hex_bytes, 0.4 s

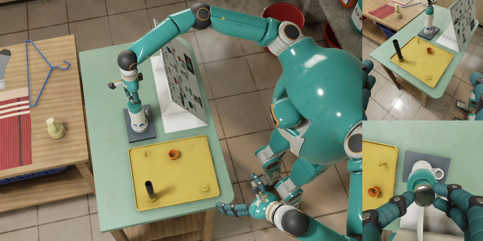R -235 1410 869, -6 100 -2, -41 -1 91, 23, tips 0 -19 145, 12 21 146, -12 21 146. L 134 1276 433, -57 59 57, 73 4 69, 126, tips 0 75 145, 12 -74 147, -12 -74 147. Base. Camera 1660, -3 88 48, 100 3 0

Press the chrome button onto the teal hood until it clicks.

7FD7E084D800800800EE8800800800800800800800800800800800800800800800000800800800800800800800800800800800800
